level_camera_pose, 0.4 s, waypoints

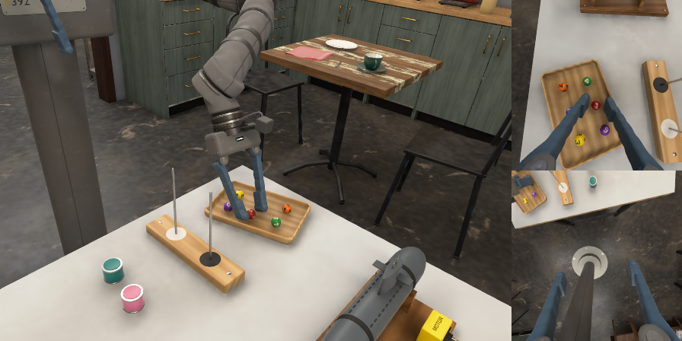R -375 210 667, 0 100 0, -69 0 -73, 124. L 23 477 625, 30 87 -38, -79 0 -62, 30. Camera 506, 4 53 85, 100 -7 0
R406553417500600500431500427124 L506619406530587462421500438030

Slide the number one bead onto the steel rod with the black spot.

L506621406530587461421500439030
